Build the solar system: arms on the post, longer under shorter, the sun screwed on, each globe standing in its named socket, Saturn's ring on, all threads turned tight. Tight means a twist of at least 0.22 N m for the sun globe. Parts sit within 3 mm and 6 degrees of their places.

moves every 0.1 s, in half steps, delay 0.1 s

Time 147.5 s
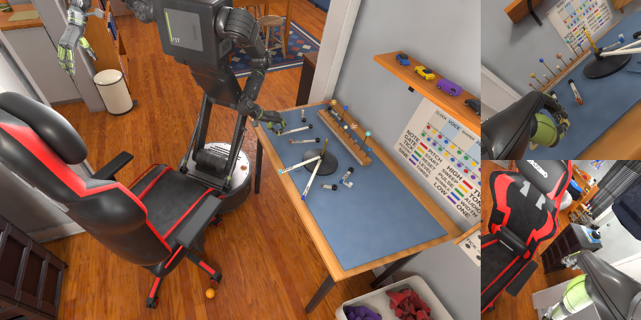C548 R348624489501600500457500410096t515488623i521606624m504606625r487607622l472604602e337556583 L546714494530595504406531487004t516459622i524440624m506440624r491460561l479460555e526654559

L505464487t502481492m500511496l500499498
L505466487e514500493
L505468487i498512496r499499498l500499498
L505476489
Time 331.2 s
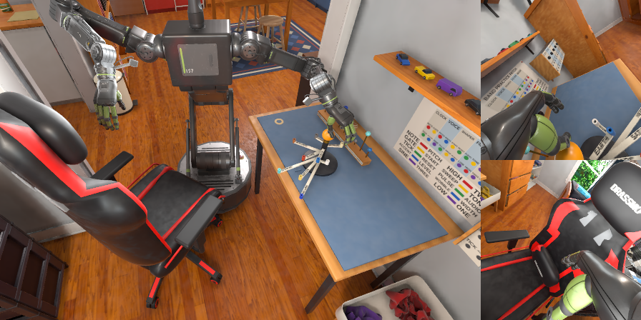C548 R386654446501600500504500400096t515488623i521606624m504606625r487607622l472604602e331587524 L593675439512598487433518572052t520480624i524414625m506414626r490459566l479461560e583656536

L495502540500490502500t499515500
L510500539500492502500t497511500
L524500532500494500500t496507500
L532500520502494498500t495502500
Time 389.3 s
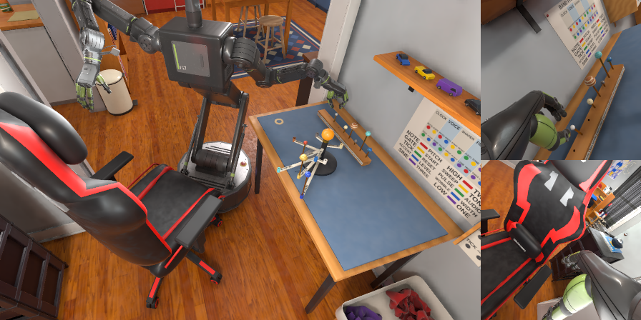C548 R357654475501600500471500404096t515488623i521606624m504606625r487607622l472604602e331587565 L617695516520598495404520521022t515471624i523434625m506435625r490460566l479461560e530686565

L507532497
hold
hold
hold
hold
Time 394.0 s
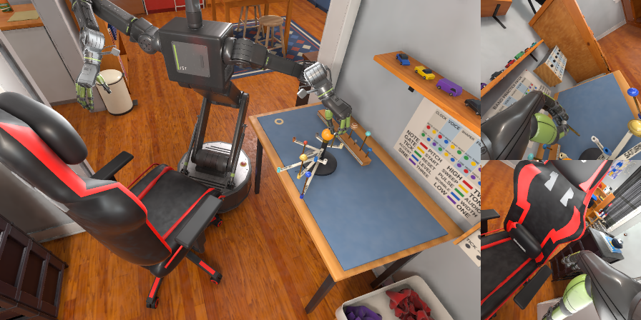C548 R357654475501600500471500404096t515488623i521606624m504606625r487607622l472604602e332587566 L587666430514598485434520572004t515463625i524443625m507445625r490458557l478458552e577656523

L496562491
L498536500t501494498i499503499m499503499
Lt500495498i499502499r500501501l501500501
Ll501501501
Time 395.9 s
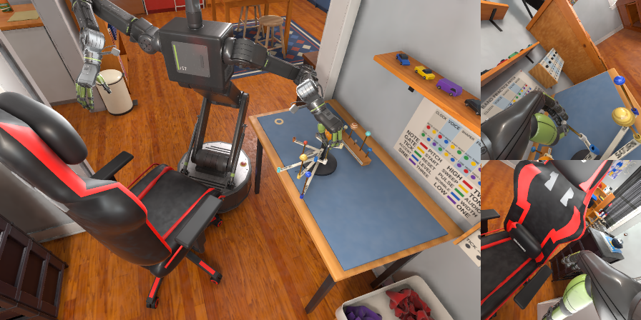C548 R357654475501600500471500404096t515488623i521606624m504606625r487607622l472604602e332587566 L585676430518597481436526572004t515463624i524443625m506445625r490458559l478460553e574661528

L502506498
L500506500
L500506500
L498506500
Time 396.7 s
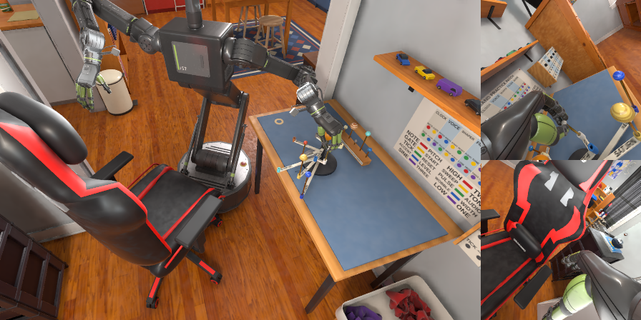C548 R357654475501600500471500404096t515488623i521606624m504606625r487607622l472604602e332587566 L585680430518597481436526572005t515463624i523443625m507444626r490458559l478460553e574662529

L496506499
hold
hold
Lt500495499
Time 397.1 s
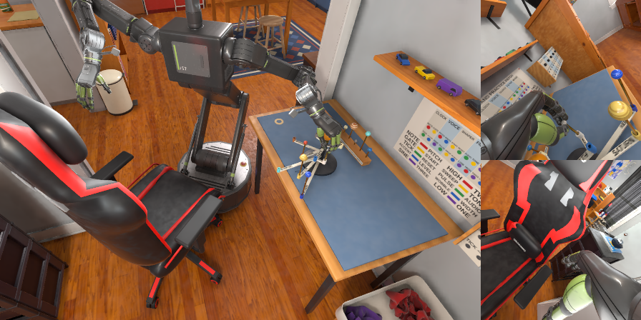C548 R357654475501600500471500404096t515488623i521606624m504606625r487607622l472604602e332587566 L585681430518596481436526572005t515463624i523443625m507444626r490458559l478460553e574662529

Lt500498499i500501499m500501499
Lt500501500i500499500m500499500
Lt500502500i500497500m500497500
Lt500504500i500496500m500495500
Lt500507500i500493500m500490500r500500502l500500502
Lt500505500i500495500m500492499r500501504l501502503
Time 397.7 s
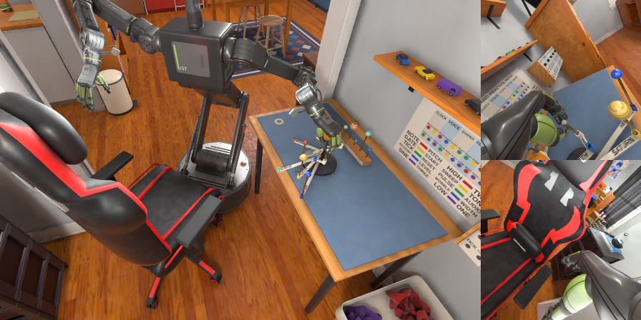C548 R357654475501600500471500404096t515488623i521606624m504606625r487607622l472604602e332587566 L585681430518597481436526572011t515466624i524439625m507441626r490458559l478460553e574662529

Li500498500m500496499r500501505l501502503
Lt500501500r500501505l501501503
L495482503t500512500i500489500m500490500
L492456510e506488499
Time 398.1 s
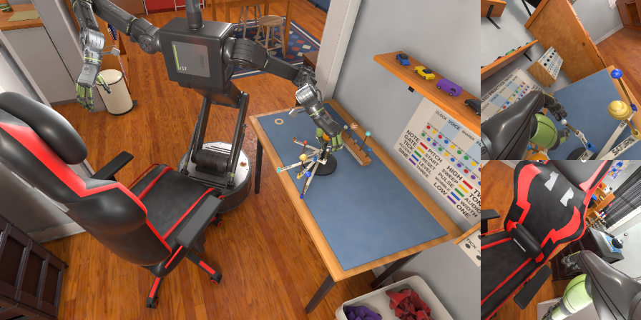C548 R357654475501600500471500404096t515488623i521606624m504606625r487607622l472604602e332587566 L585681430518597481436526572020t515470624i524436625m507435625r490460564l479461557e574662529

L497442522l500500502e505488507
L508446539i500497500
L526458559
L540468577
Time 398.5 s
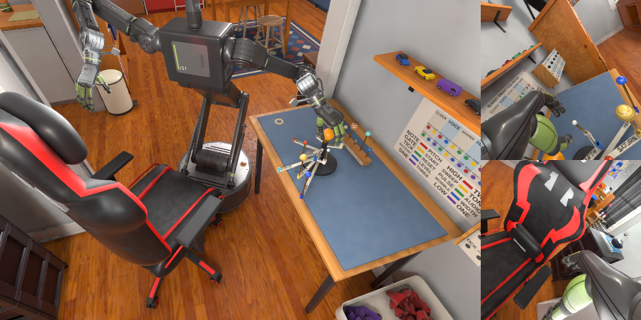C548 R357654475501600500471500404096t515488623i521606624m504606625r487607622l472604602e332587566 L586670437518596481436526572042t515482624i524425625m507425625r490460566l478461559e573662534

L550480585500502500500e461542553
L556490587500504500500e455544553
L559500585498508498500e456530560
L559506583497512495500e457518564
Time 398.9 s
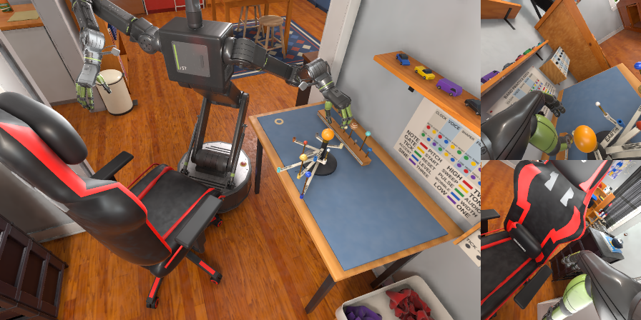C548 R357654475501600500471500404096t515488623i521606624m504606625r487607622l472604602e331587566 L598666455517596480438527574043t515482624i524425625m507425625r490460566l478461559e564670546

L559512585495516497500
L561514583495518497500
L564522582495520495500
L563528576493524494500
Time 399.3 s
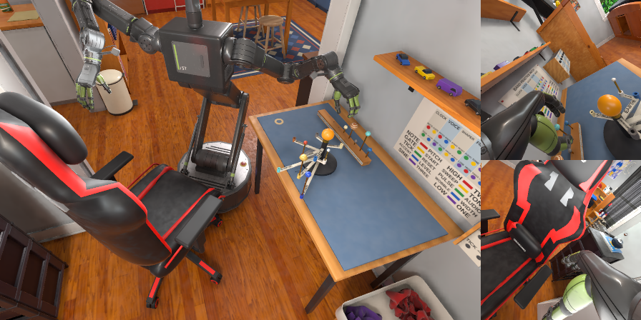C548 R357654475501600500471500404096t515488623i521606624m504606625r487607622l472604602e332587566 L611669474517595474449531580043t515482624i524425625m507425625r490460566l478461559e555672558

L562536571491526494500
L561544565491526496500
L550550544493524496500
L537554519495520497500
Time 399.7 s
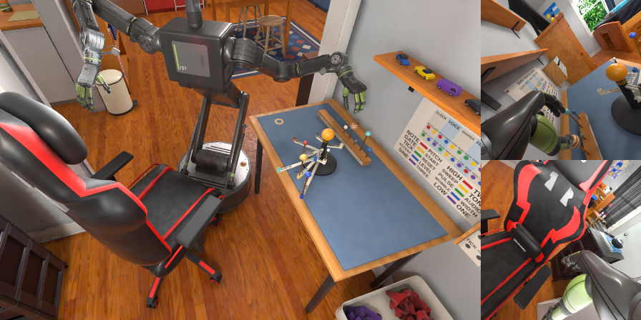C548 R357654475501600500471500404096t515488623i521606624m504606625r487607622l472604602e332587566 L625678489513592464465539585043t515482624i524425625m507425625r490460566l478461559e554673559

L521554497498512498500
L510550484
L504536484
hold
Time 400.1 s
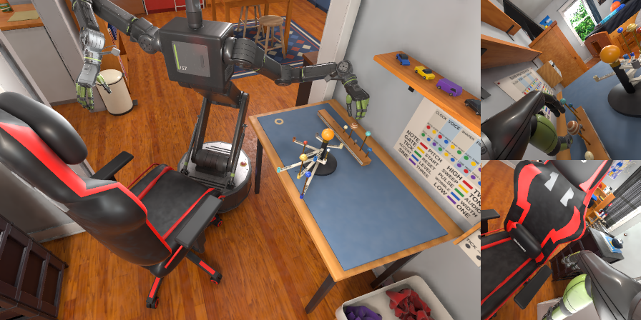C548 R357654475501600500471500404096t515488623i521606624m504606625r487607622l472604602e332587566 L630689488511591461473541587043t515482624i524425625m507425625r490460566l478461559e554676554

L498500498
hold
hold
L501508496
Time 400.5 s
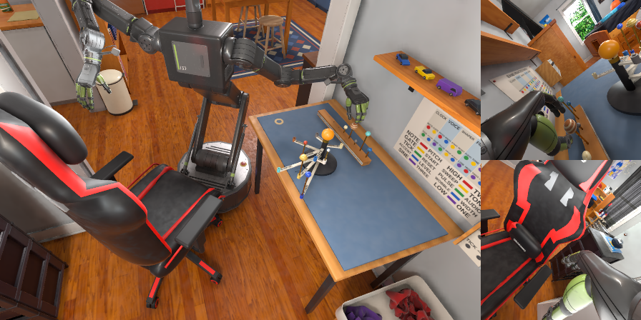C548 R357654475501600500471500404096t515488623i521606624m504606625r487607622l472604602e332587566 L630690488512591461472540587043t515482624i524425625m507425625r490460566l478461559e554677554

L502524490t500498500i500501500m499501500
L503530486t500496500m499502500
L504528484t500492499i500503500m500504499r500500498l501499498
L502518490t500497500i500501500m500501500r501500500l501500500
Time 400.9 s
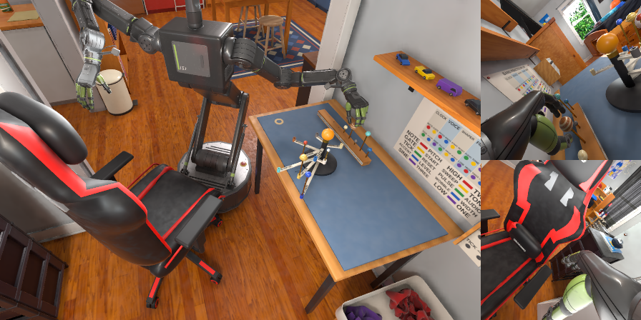C548 R357654475501600500471500404096t515488623i521606624m504606625r487607622l472604602e332587566 L631696485512591461472540587037t515478624i524426625m506427625r490460565l478461559e554678552

Lt500501500i500501500r500500501
hold
Lt500497500i500504500m500505500
L498498498t500496500m500505500
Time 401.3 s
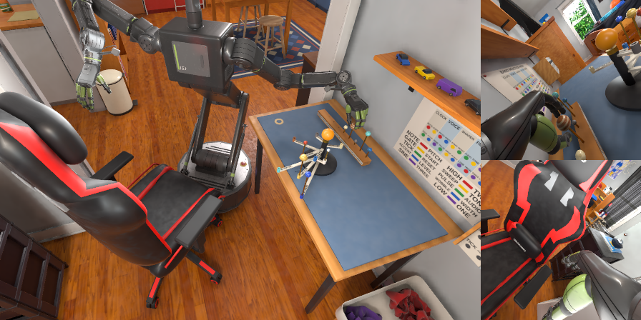C548 R357654475501600500471500404096t515488623i521606624m504606625r487607622l472604602e332587566 L631697485512591461472540587036t515478624i524427625m506427625r490460566l479461559e554679551

Li500504500m500505500
Lt500496500i500504500m500505500
Lt500499500i500504500m500505500
Lt500501500i500499500m500501500
Lt500496499i500501500m500501499r500500499
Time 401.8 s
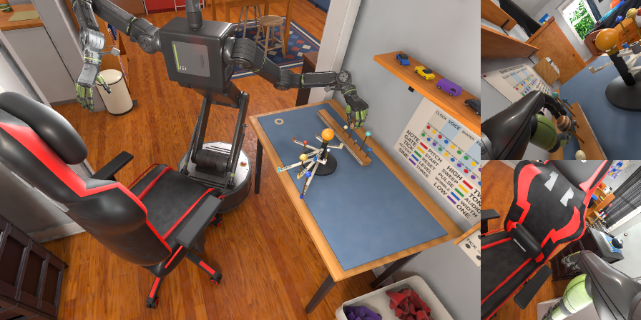C548 R357654475501600500471500404096t515488623i521606624m504606625r487607622l472604602e332587566 L631697485512591461472540587028t515476625i524432625m506433626r490460566l479461559e554679551

Lt501490498i500502499m500503498r500500497l500499498
L500492500t501488497i499505499m500504498l501500497
L498468500r500500497l501500497
L495442497t500490498i499505499m500505499r500500497l501500497
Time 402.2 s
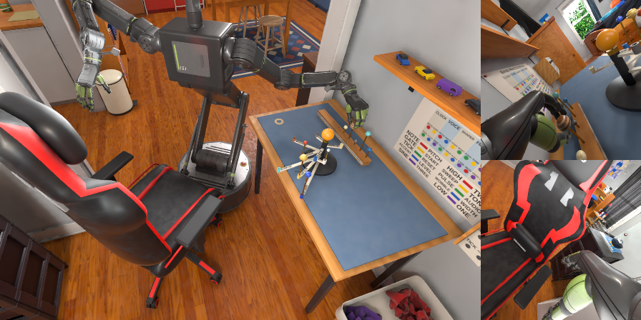C548 R357654475501600500471500404096t515488623i521606624m504606625r487607622l472604602e332587566 L631695485512591461472540587026t516473624i524432625m506433625r490460563l479461557e554678552

L485430495500506500500t500491498
L471428493500512500500m500506498r500500497l500500498
L449432489500516500500r500500497l500500498
L430436482500520500500
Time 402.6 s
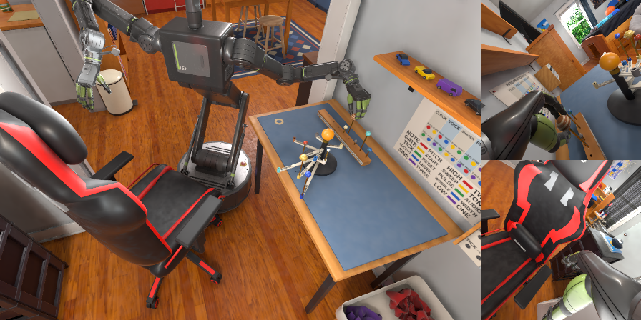C548 R357654475501600500471500404096t515488623i521606624m504606625r487607622l472604602e332587566 L624680484509591461479540589026t515473624i524432625m506433625r490460560l479461554e557673555

L417446479500522500500r500499497l500499498
L411452478500522500500
L409460477500522500500
L409466477500522502500
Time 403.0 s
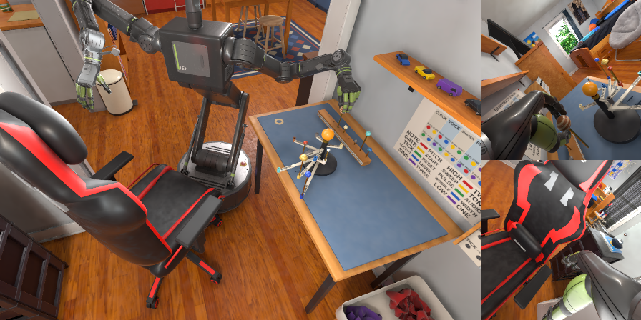C548 R357654475501600500471500404096t515488623i521606624m504606625r487607622l472604602e332587566 L605669479503592460494540591026t515473624i524432625m506433625r490459557l479460552e554673558

L407470477500522502500r500499499l500499499
L405474476498524502500
L403482476500524502500
L403490476500524500500r499499499l500499499
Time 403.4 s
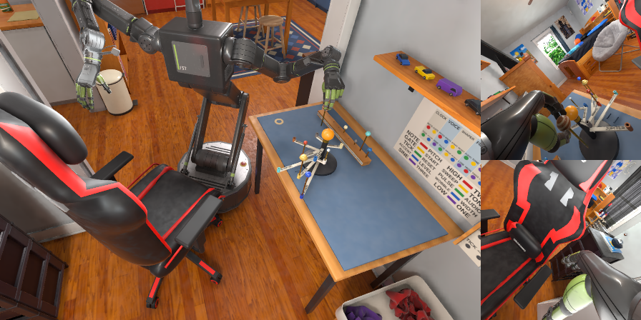C548 R357654475501600500471500404096t515488623i521606624m504606625r487607622l472604602e332587566 L584664475496591460510541591026t515473624i524432625m506433625r490458557l478459551e552674560

L403500474500524500500
L411510476500524502500
L430524482500520502500
L454536487500516500500
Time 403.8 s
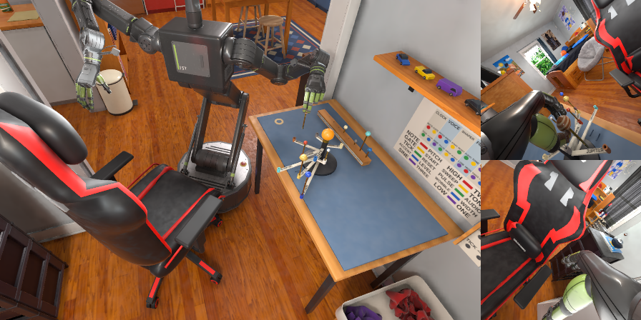C548 R357654475501600500471500404096t515488623i521606624m504606625r487607622l472604602e332587566 L565666471489591461525541588026t515473624i524432625m506433625r489458556l478458550e549678559

L477544493500510500500
L491546496
L498528498
hold
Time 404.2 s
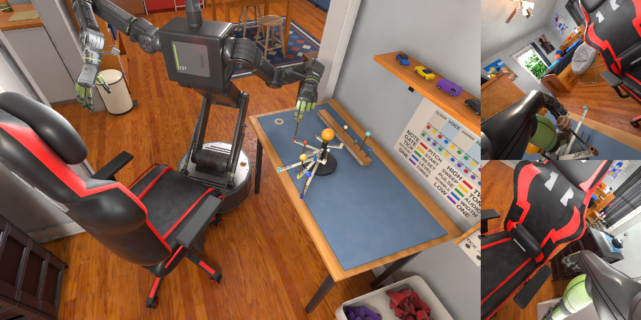C548 R357654475501600500471500404096t515488623i521606624m504606625r487607622l472604602e332587566 L561675470487591461529541587026t515473624i524432625m506433625r489458556l478458550e544682559

L500500498
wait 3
L498500502
L497504503498500502500
L497506505496500501500
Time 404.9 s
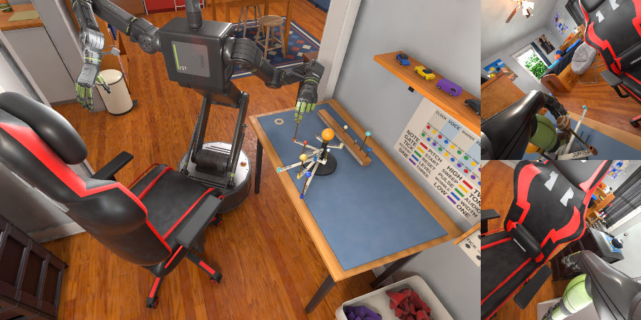C548 R357654475501600500471500404096t515488623i521606624m504606625r487607622l472604602e332587566 L561675470487591461529541587026t515473624i524432625m506433625r489458556l478458550e543682560

L497508503
L498508498
L501508494
L502506492
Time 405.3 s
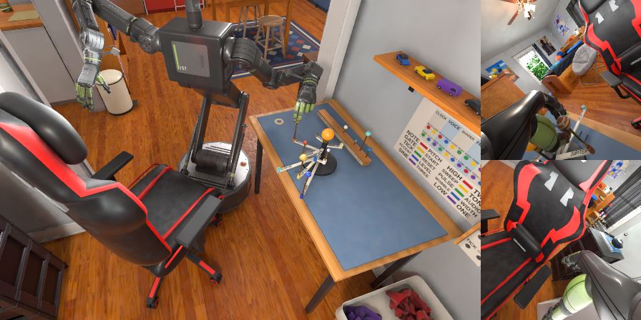C548 R357654475501600500471500404096t515488623i521606624m504606625r487607622l472604602e332587566 L561677471487590459528543586026t515473624i524432625m506433625r489458556l478458550e541684560

L500506492
L499508496
L500508498
L500506500
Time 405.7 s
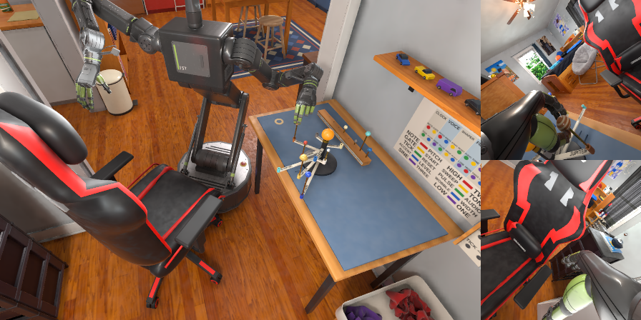C548 R357654475501600500471500404096t515488623i521606624m504606625r487607622l472604602e332587566 L561679470487591460528542586026t515473624i524432625m506433625r489458556l478458550e540684560

L500506500
L500506500
L500508500
L498508502
